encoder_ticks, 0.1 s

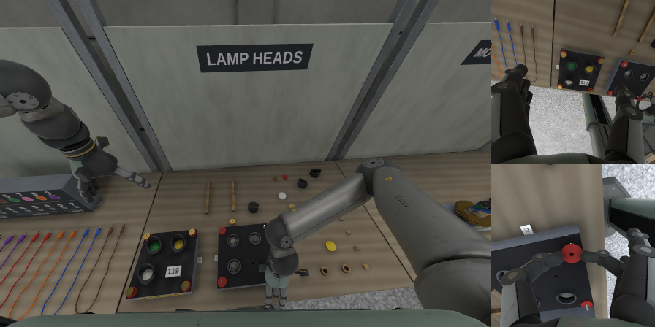R joints 73 21 -121 128 -69 -35 18, 247 -100 82, 0 0 -100, -100 6 0, 23, tips 0 -23 129, 23 83 143, 0 18 130, -23 83 143. L joints 149 63 -142 121 -81 22 -122, 425 382 390, -1 0 -100, 17 -98 0, 126, tips 0 76 145, 23 -74 147, 0 -74 147, -23 -74 147. Torso joints 924. Base. Camera 135 1 801, 69 -1 -73, -1 -100 0
2882,2290,674,3508,1259,1653,2255,23,0,-23,129,23,83,143,0,18,130,-23,83,143,3743,2764,432,3420,1126,2296,659,126,0,76,145,23,-74,147,0,-74,147,-23,-74,147,924,0,0,2048

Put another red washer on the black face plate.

2882,2290,674,3508,1258,1653,2255,9,0,-20,128,23,83,143,0,14,128,-23,83,143,3743,2764,432,3420,1126,2296,659,126,0,76,145,23,-74,147,0,-74,147,-23,-74,147,924,0,0,2048
